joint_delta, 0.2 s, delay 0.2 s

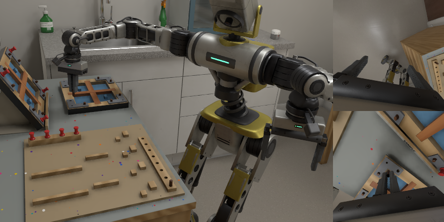R joints 96 96 -98 92 -89 85 -28, 340 -549 100, 6 3 -100, 41 -91 0, 8. L joints 104 85 -86 120 -80 105 -119, 330 370 204, 0 0 -100, 42 -91 0, 110. Torso joints 368. Base. Camera 1069 597 671, -68 -58 -45, -67 74 6

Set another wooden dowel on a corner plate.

R477495489427507467482492 B500500500
